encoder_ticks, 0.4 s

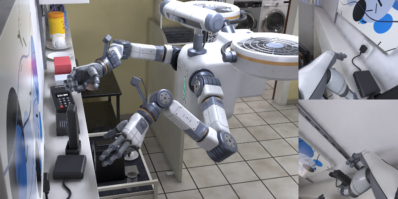R joints 100 5 -84 81 -144 33 -36, 520 246 189, 8 98 -19, 100 -7 4, 61, tips 15 9 124, 23 85 126, 6 85 126, -10 40 66, -22 39 60. L joints 12 65 22 115 34 -83 105, 480 460 88, 81 -14 -57, -17 -99 0, 96, tips 11 17 121, 22 -115 120, 4 -118 124, -10 -43 56, -22 -41 51. Torso joints 911. Camera 581 1404 684, -21 -88 -43, -97 23 2
3181,2100,1094,2969,409,2428,1637,61,15,9,124,23,85,126,6,85,126,-10,40,66,-22,39,60,2180,2791,2299,3362,2438,1108,3241,96,11,17,121,22,-115,120,4,-118,124,-10,-43,56,-22,-41,51,911

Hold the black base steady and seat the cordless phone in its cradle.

done
